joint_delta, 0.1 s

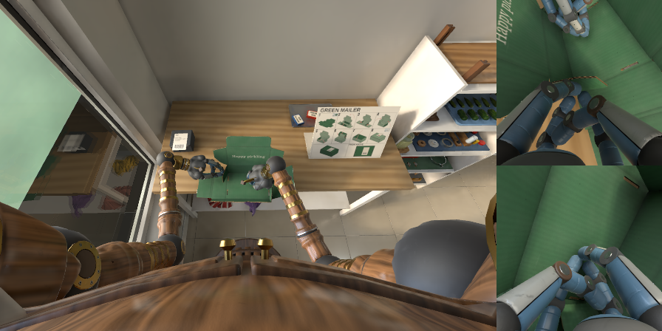R joints -38 -7 18 103 15 -83 42, 500 -40 869, 12 28 -95, 93 -38 1, 0, tips 0 35 121, 11 -1 180, 0 21 177, -5 -1 177. L joints 22 4 -7 81 54 -97 1, 552 139 904, 4 -82 -57, -97 -17 18, 0, tips 0 -34 120, 10 1 178, 0 -22 179, -10 0 179. Torso joints 610. Base. Head -1 62. Camera 98 0 1835, 47 -1 -88, -2 -100 0

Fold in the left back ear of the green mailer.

R500501500493501503499500t500500499i498500499m495508503r489492505 L483437487589473570493500t500500500i499501501m500500500r500500500 B500500500 E501500
